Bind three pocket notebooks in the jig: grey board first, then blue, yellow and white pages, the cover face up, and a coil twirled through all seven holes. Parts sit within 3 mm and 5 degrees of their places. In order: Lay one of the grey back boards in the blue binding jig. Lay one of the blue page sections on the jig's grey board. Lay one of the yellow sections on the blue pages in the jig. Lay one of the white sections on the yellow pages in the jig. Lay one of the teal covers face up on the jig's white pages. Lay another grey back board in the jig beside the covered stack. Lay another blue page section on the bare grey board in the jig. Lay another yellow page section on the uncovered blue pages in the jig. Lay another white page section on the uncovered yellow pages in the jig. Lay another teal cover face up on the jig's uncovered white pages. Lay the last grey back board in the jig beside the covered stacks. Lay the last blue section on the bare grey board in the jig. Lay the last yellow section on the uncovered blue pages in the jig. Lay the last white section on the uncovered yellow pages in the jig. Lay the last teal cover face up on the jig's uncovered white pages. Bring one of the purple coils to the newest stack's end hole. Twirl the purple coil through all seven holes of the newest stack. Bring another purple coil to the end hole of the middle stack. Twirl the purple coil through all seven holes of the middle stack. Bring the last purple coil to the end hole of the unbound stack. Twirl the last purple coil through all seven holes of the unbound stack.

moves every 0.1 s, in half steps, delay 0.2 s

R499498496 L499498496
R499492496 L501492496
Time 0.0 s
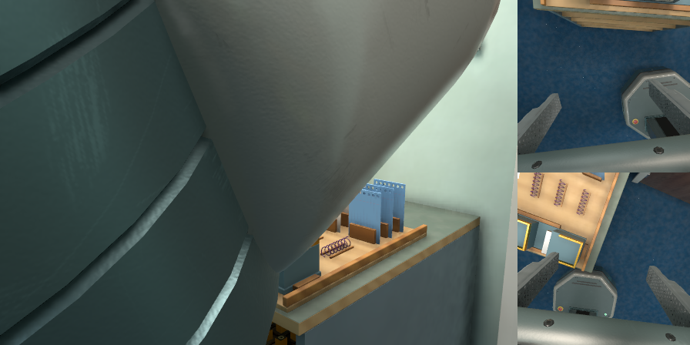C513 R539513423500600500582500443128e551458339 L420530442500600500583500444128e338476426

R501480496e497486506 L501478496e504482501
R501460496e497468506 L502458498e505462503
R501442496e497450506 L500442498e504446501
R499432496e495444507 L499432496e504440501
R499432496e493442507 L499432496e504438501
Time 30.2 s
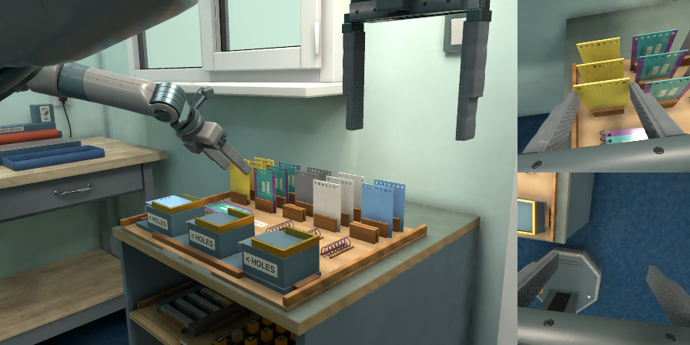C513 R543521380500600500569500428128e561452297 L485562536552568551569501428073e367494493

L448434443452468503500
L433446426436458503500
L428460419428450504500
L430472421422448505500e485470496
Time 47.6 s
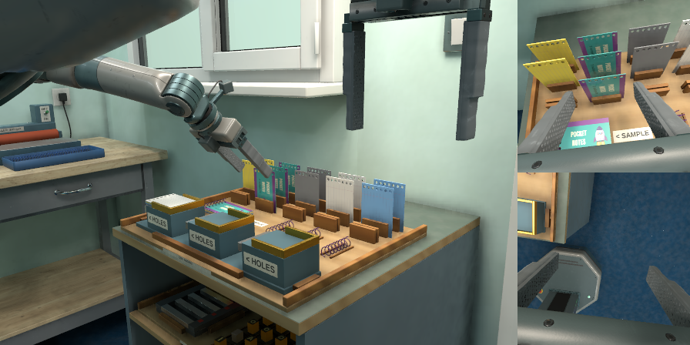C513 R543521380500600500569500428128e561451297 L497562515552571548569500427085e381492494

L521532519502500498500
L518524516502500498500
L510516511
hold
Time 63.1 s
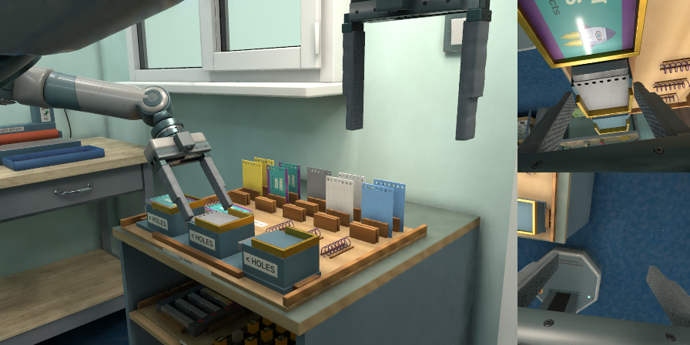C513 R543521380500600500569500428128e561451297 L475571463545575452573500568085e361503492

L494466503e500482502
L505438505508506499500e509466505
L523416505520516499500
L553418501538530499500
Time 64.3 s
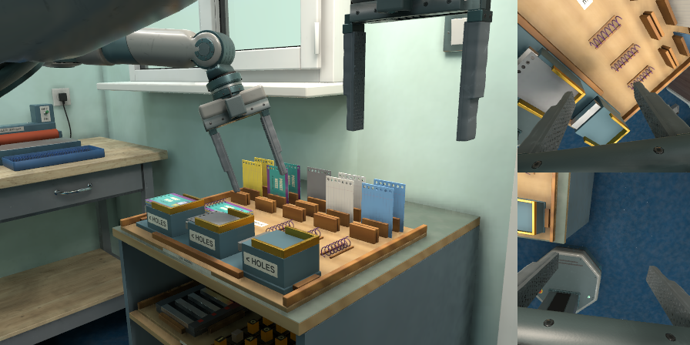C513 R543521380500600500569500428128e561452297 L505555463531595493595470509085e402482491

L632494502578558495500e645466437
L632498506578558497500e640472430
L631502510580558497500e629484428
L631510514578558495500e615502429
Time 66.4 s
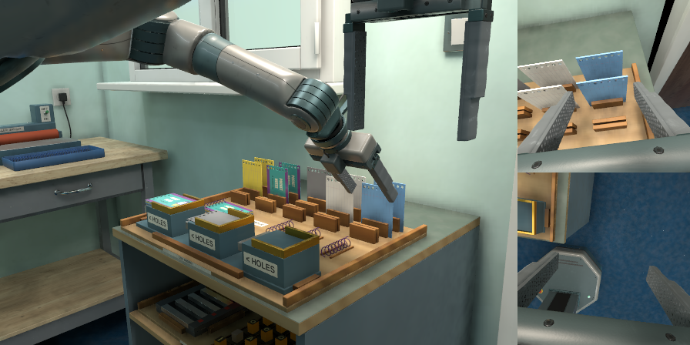C513 R543521380500600500569500428128e561451297 L558566473551571549569500428085e449485467

hold
hold
hold
hold
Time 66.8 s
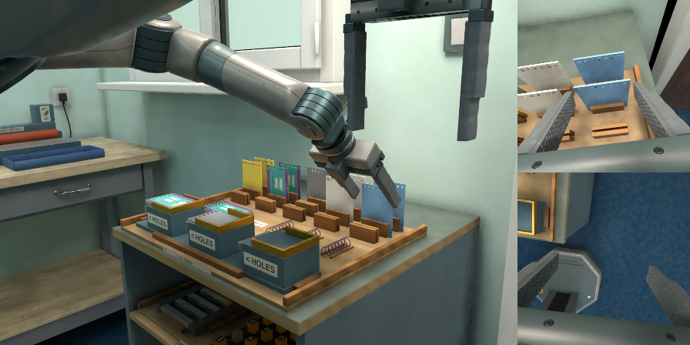C513 R543521380500600500569500428128e561451297 L559569475551571549569500427085e450487467

hold
hold
L494498501
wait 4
L498498500500500500486
hold
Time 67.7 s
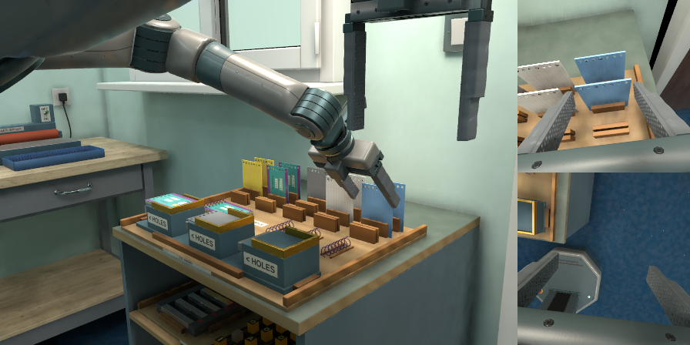C513 R543521380500600500569500428128e561451297 L559569475551571549569500427085e450487467

hold
hold
L496488501e502492498
L496468501e502476498
L496444499
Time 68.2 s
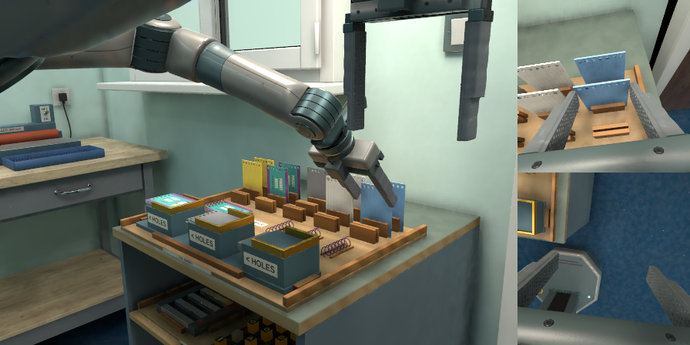C513 R543521380500600500569500428128e561451297 L559569475551571549569500427073e450487467

L496424499
L476420489488492500500
L448424473472480500500
L413434458452466503500e446452536
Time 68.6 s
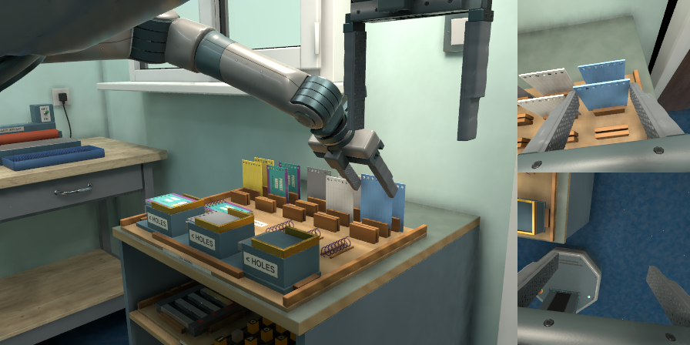C513 R543521380500600500569500428128e561451297 L559560475551571549569500428073e448480468

L386446449438456503500e432460546
L370458453428448504500e413474557
L364474462422446503500e400496564
L361484475420444503500
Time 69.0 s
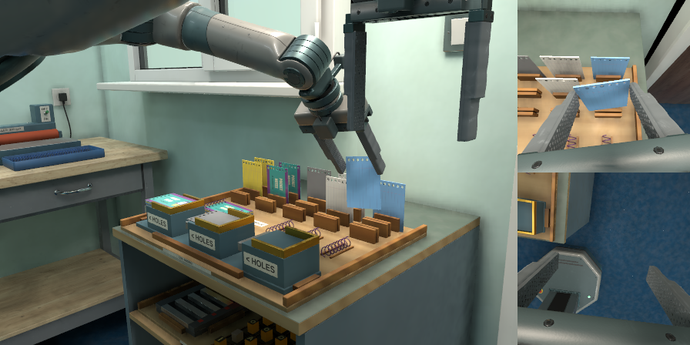C513 R543521380500600500569500428128e561451297 L546550468543582538581483443073e438473474

L363494485418444503500
L364502493418444505500
L363508499418444505500
L363514501420444505500
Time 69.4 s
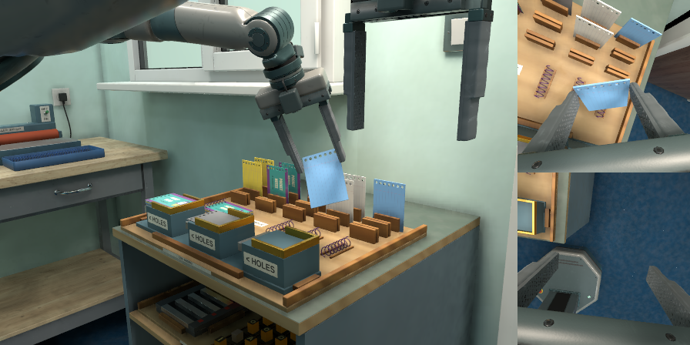C513 R543521380500600500569500428128e561451297 L525548464535593511593467481073e418476486

L361522505420444503500e338564543
L360530507420444503500
L358538510418442503500
L360548511420444503500
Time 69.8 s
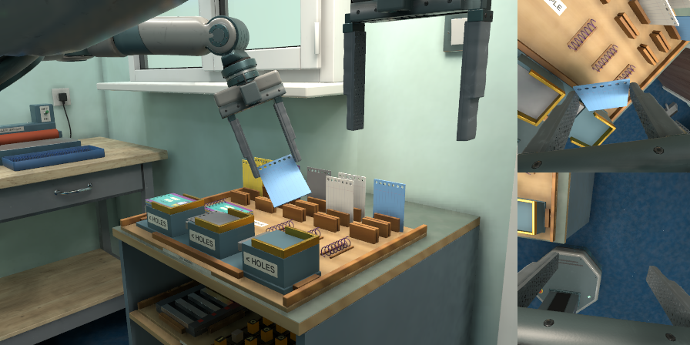C513 R543521380500600500569500428128e561452297 L503551464535592481592470524073e392485493

L366560511426448504500
L382564508440458502500
L410558504458470502500
L441542500474482502500
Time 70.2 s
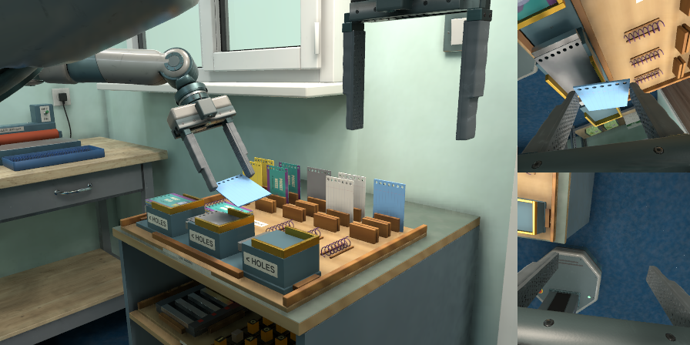C513 R543521380500600500569500428128e561452297 L481559466544578455579490560073e364498493

L469524498
hold
hold
hold
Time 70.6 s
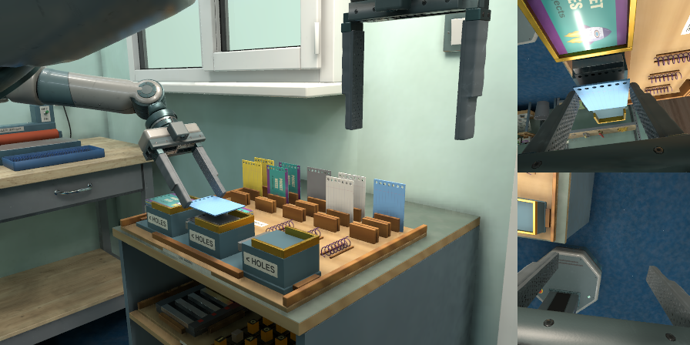C513 R543521380500600500569500428128e561452297 L472566467549571449573500569073e356502491

hold
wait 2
L501498496
hold
hold
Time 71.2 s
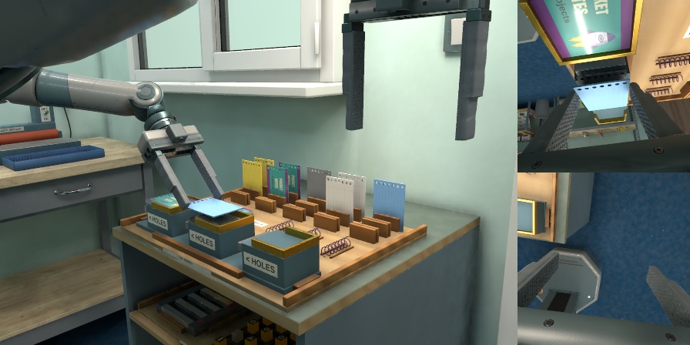C513 R543521380500600500569500428128e561452297 L472566467548571449573500569073e356502491

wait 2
L500502498503500504500
L501506496507500505500
L505510493507500505500
L509512489
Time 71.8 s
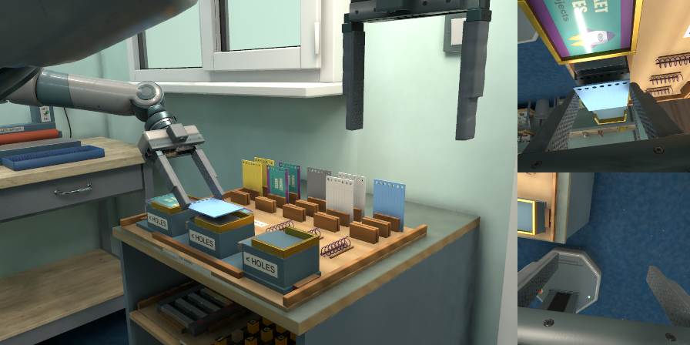C513 R543521380500600500569500428128e561452297 L472566466548572449573500569073e356502491

L510516484
L510516484
L508514487
L507510491
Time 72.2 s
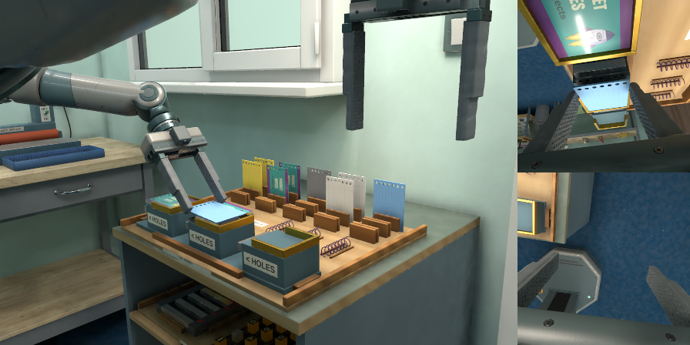C513 R543521380500600500569500428128e561452297 L473568465546574451573500569073e359503492

L503504494
hold
hold
hold
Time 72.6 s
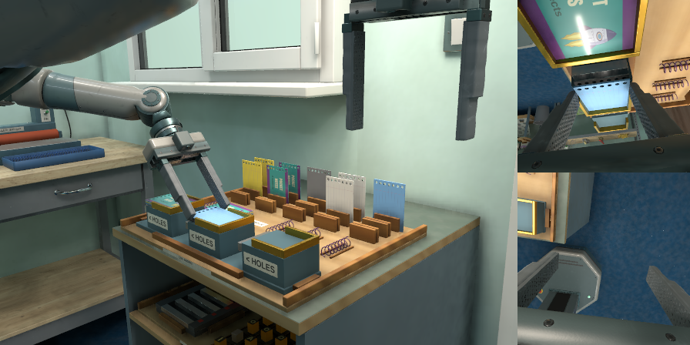C513 R543521380500600500569500428128e561452297 L474570464546574451573500569073e360503492

L500498498500500500512
hold
hold
hold
L498486500
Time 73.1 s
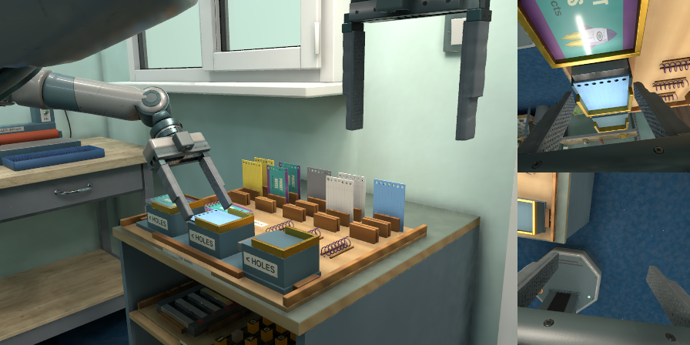C513 R543521380500600500569500428128e561452297 L474570464546574451573500569085e360503492

L494466503
L492440517508506501500
L489418540520516499500
L493420566540530498500
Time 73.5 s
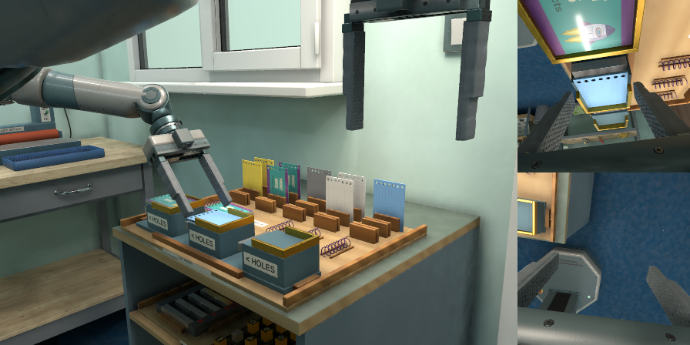C513 R543521380500600500569500428128e561452297 L474566465546574451573500568085e359502492

L498442589556542498500
L504468600570552498500e550450509
L507486608576556497500
L507490610578558497500
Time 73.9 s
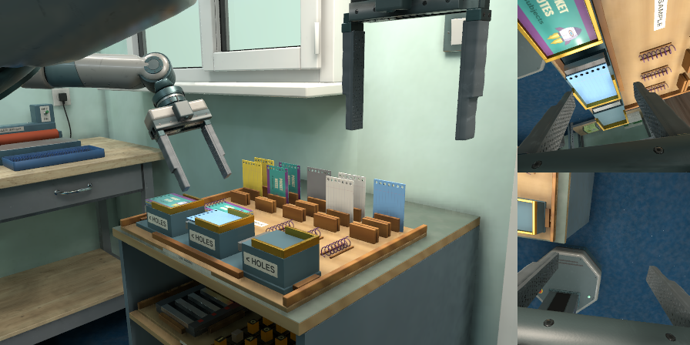C513 R543521380500600500569500428128e561452297 L473556479537587467587480546085e363494493

L508492614578558497500
L510492614580558497500
L514492615580556497500
L518492617580556497500e512482500
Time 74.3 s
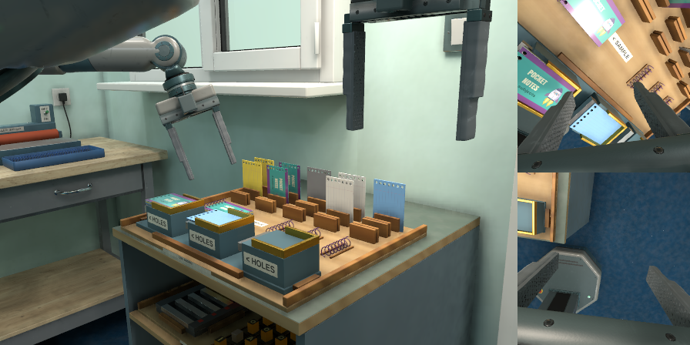C513 R543521380500600500569500428128e561452297 L475556495532594492594468510085e368489494

L522494618580556497500
L527498619580558497500
L531504619580558497500
L535510618580558497500
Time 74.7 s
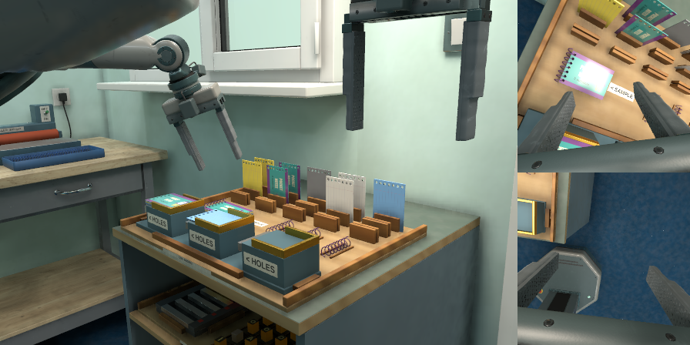C513 R543521380500600500569500428128e561452297 L478555514536591522590472466085e369487494

L541518618578556497500
L541526603566548497500e510534501
L539532577544532498500e520528501
L531530548
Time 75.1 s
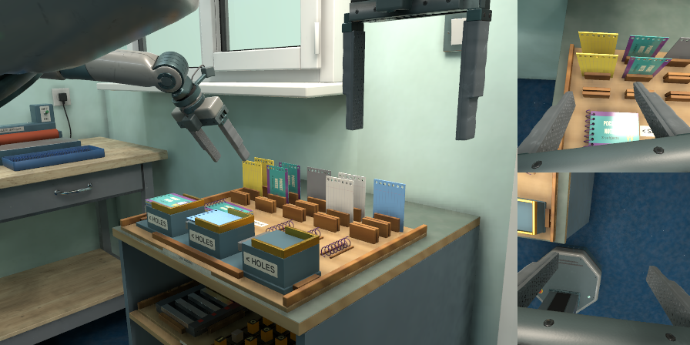C513 R543521380500600500569500428128e561452297 L484557534547576545574494433085e368492494

L519522522510506499500
hold
hold
hold
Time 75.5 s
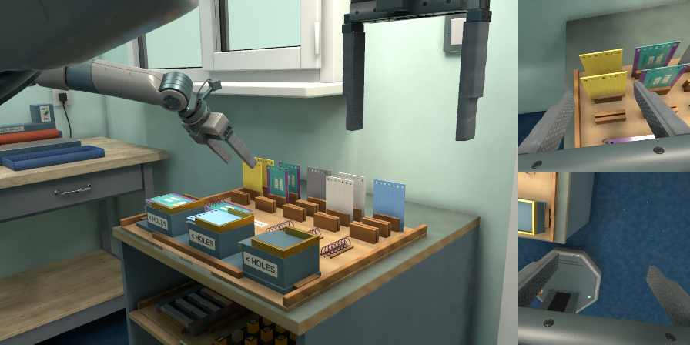C513 R543521380500600500569500428128e561452297 L488561540551571549569500427085e371494494

hold
L506506503
L513516508500500498500
L520524513e530512500
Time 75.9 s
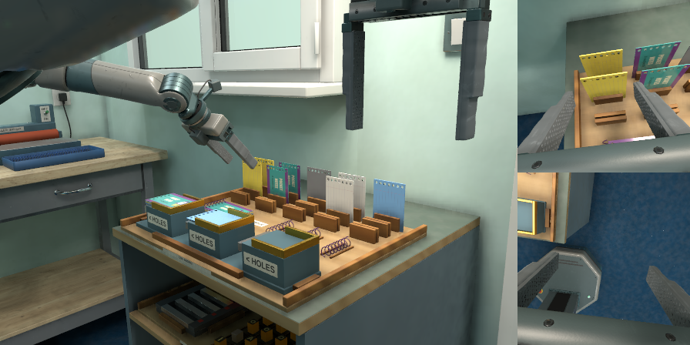C513 R543521380500600500569500428128e561452297 L488562540551571549569500428085e371494494

L523530517e534514499
L523528517e536512499
L520526513500500498500e534516499
L513516508e522512499
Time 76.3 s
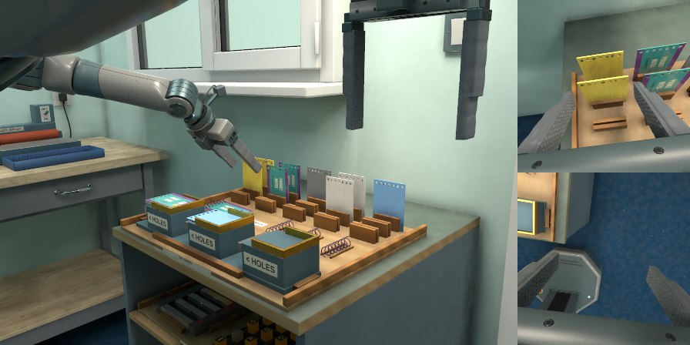C513 R543521380500600500569500428128e561451297 L491566543552571549569500427085e376496494

Le514504500
hold
hold
hold
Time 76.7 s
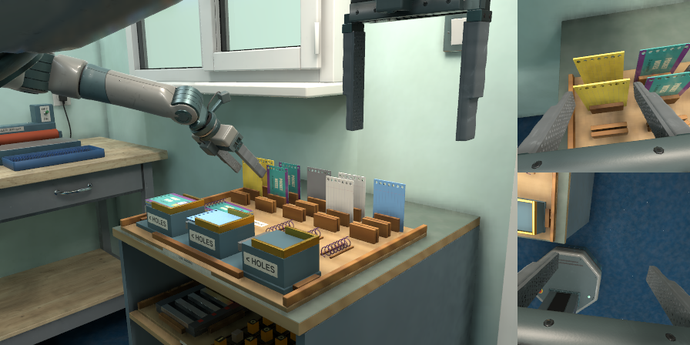C513 R543521380500600500569500428128e561451297 L493569544552570549569499427085e378497494

hold
L500498498500500500486
hold
hold
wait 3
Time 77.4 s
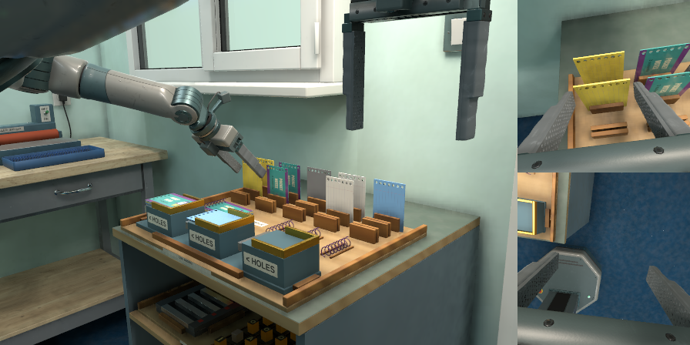C513 R543521380500600500569500428128e561451297 L493569544552570548569499427074e378497494

L500486498
L500466498
L498444498
L497426496
L487422480490492501500
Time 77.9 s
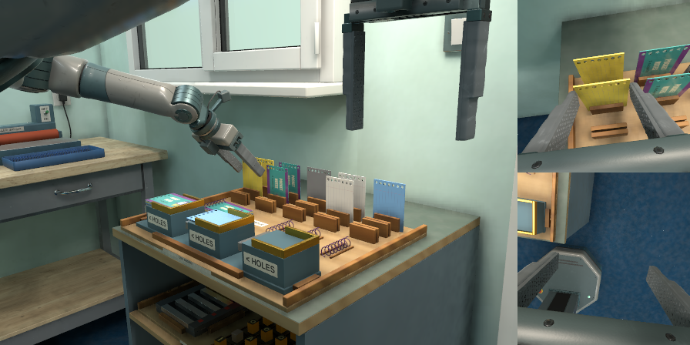C513 R543521380500600500569500428128e561451297 L493566544552570549569499427073e377495494

L471424452474482502500
Re501500504 L454434419454468502500e482452500
L444446391438458503500e482452499
L444458374428450504500
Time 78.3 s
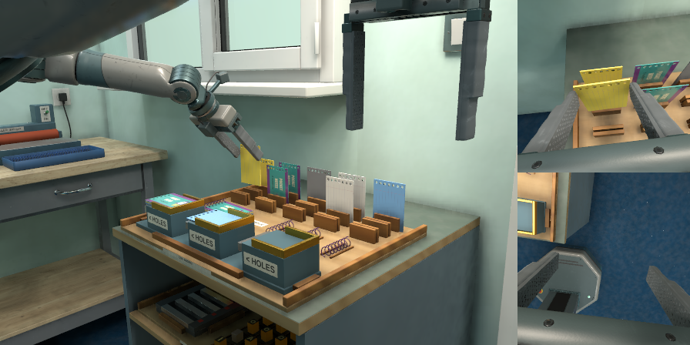C513 R543521380500600500569500428128e561451297 L491555540549574546573494432073e374489494

L450472370424446505500
L458484371420444505500
L468494373420444503500
L474502374420444503500
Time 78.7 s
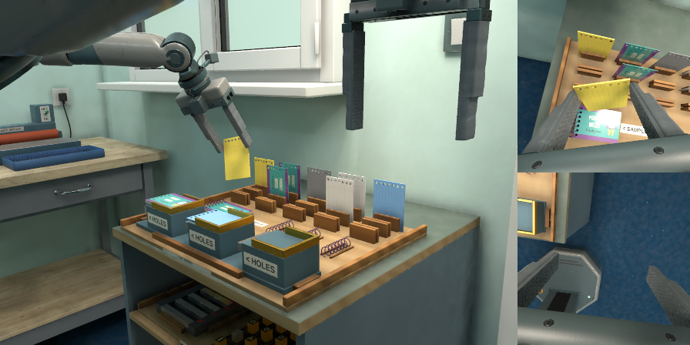C513 R543521380500600500569500428128e561451297 L483548522539588527588474460073e372484494

L478506374420446503500e498510500
L479512376418446503500
L479518378418446503500
L479528380418444503500
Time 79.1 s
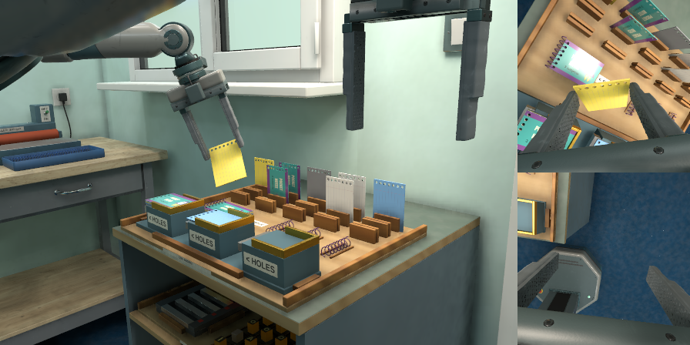C513 R543521380500600500569500428128e561451297 L479549502534594498594466502073e370485494

L480536382420444503500
L480546384422446503500
L478558386424448503500
L478564398436456503500
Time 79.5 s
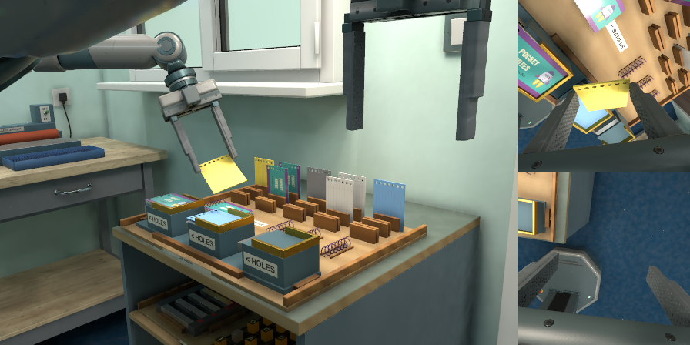C513 R543521380500600500569500428128e561451297 L476553483539586468587477543073e364492493

L479560422452466503500
L485544450470478502500
L492526471e494516497
Le502504500
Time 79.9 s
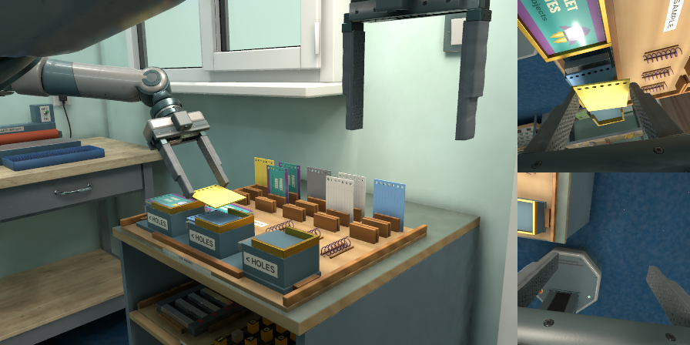C513 R543521380500600500569500428128e561451297 L473563468547573451574497567073e357501491

hold
hold
hold
L497502496505502503500
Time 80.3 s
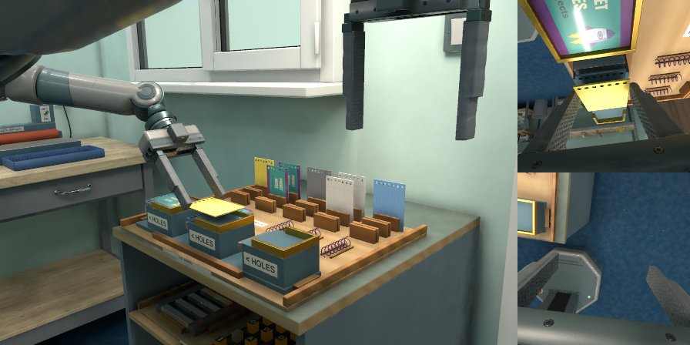C513 R543521380500600500569500428128e561451297 L472566466549571449572500569073e356501491

L499506496507502505500
L503508494507502505500
L507512489505500503500
L508514487
L508514487
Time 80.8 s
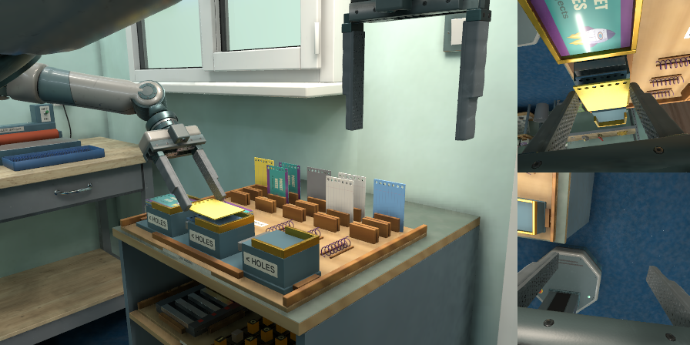C513 R543521380500600500569500428128e561451297 L473567466547574451573500569073e358500492

L507512489
L505508493
hold
hold
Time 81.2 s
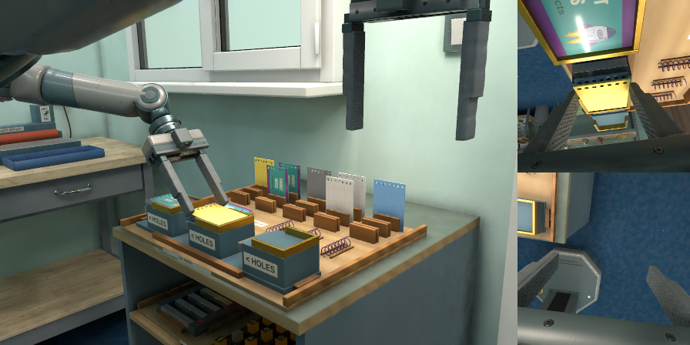C513 R543521380500600500569500428128e561451297 L474569464546574451572500569073e360501492

hold
L499498496500500500512
hold
hold
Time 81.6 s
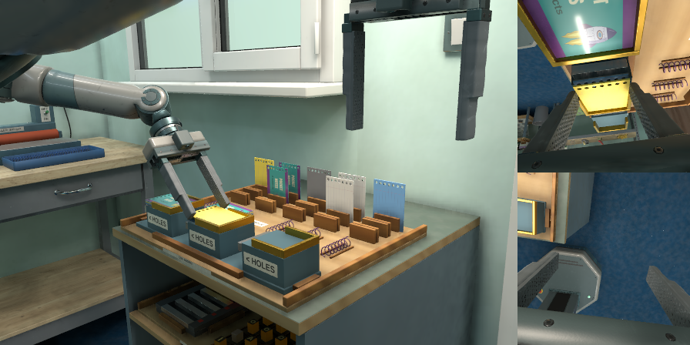C513 R543521380500600500569500428128e561451297 L474570464546574451572500569074e360501492

hold
L498494498
L496476503
L497454506502502500500
L508428511514510500500
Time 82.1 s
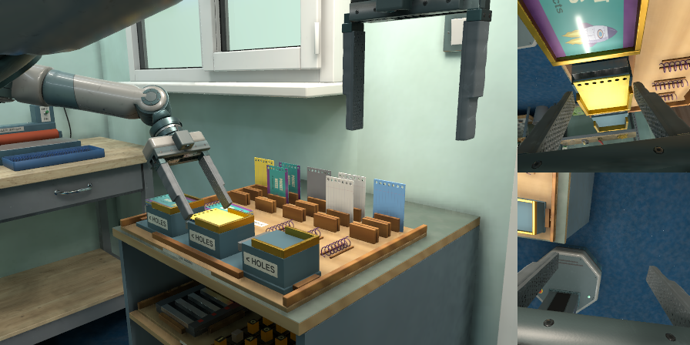C513 R543521380500600500569500428128e561451297 L474570464546574451572500569085e360501492

L527416517530522500500
Re501502506 L553430517550538499500e585440514
L573456518564548497500e617440512
L587480518574554498500
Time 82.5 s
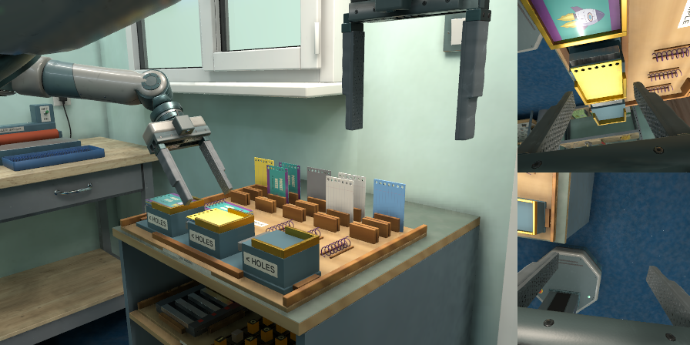C513 R543521380500600500569500428128e561451297 L476559466543578455577494564085e364495493

L592490522578556497500
L594492521578558497500
L594492523578558497500
L596492525578558495500
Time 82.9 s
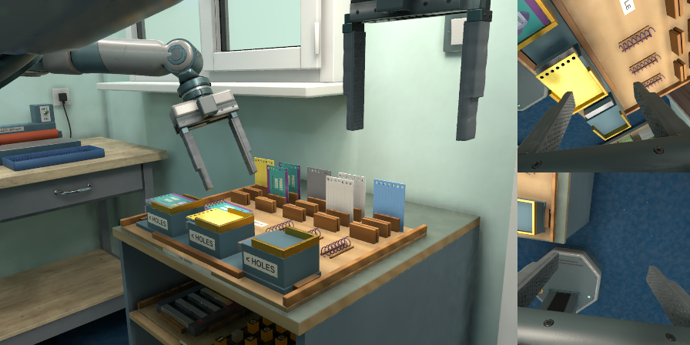C513 R543521380500600500569500428128e561451297 L490556469534591478591474532085e385486494

L599492527580558495500e621456473
L603494530580558495500
L605496532580558497500
L606500536580558497500
